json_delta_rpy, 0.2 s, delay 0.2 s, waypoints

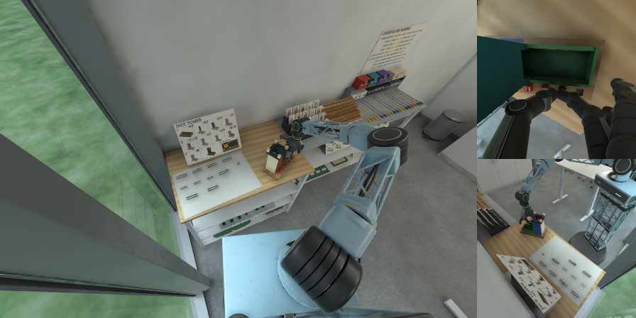R 750 -219 74, -9 8 -99, 71 -69 -12, 0, tips 0 -9 176, 30 105 171, 0 9 178, -30 105 171. Camera 14 196 1078, 60 -6 -80, -10 -100 0

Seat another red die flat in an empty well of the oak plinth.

{"arm": {"position": {"x": -1.8, "y": -1.2, "z": -10.2}, "rotation": {"roll": -0.3, "pitch": 0.0, "yaw": 0.0}, "thumb": {"thumb_x": 0.0, "thumb_y": 4.9, "thumb_z": -1.7}, "index": {"index_x": 0.0, "index_y": -0.1, "index_z": 0.1}, "middle": {"middle_x": 0.0, "middle_y": -6.2, "middle_z": -2.7}, "ring": {"ring_x": 0.0, "ring_y": 1.8, "ring_z": -0.8}}}
